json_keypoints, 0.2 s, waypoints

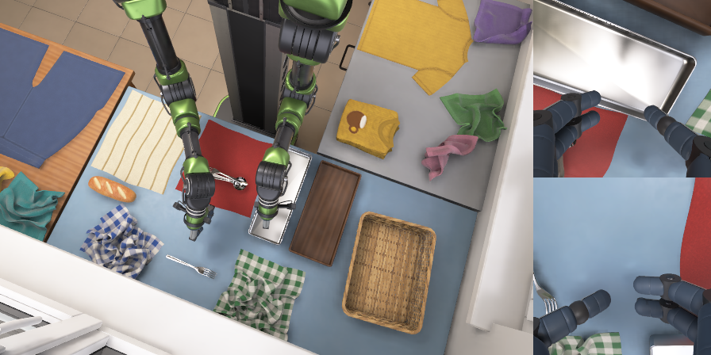R 546 68 70, 10 7 -99, -99 3 -10, 21, tips 0 -19 130, 12 19 131, -12 19 130. L 428 260 102, 0 0 -100, 97 26 0, 45, tips 0 31 146, 12 -30 147, -12 -30 147. Base. Camera 583 305 1268, -22 -8 -97, -36 93 1
{"right": {"points": [534.4, 60.5, 188.7, 566.7, 67.8, 71.6, 526.2, 69.0, 67.6], "thumb": [0.0, -19.1, 129.6], "index": [11.5, 18.7, 130.5], "middle": [-11.5, 18.6, 130.4]}, "left": {"points": [428.8, 259.8, 222.3, 459.6, 268.4, 102.2, 397.3, 251.7, 102.3], "thumb": [0.0, 31.5, 145.6], "index": [11.5, -30.0, 146.9], "middle": [-11.5, -30.3, 146.7]}, "base": [0.0, 0.0, 0.000]}

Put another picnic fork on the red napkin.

{"right": {"points": [600.6, 68.2, 193.4, 628.6, 72.4, 75.0, 587.9, 73.2, 72.4], "thumb": [0.0, -19.0, 129.7], "index": [11.5, 18.1, 130.4], "middle": [-11.5, 18.2, 130.2]}, "left": {"points": [428.7, 259.6, 222.3, 459.7, 268.3, 102.3, 396.9, 251.4, 102.4], "thumb": [0.0, 31.7, 145.6], "index": [11.5, -30.2, 146.8], "middle": [-11.5, -30.7, 146.7]}, "base": [0.1, 0.0, 0.000]}
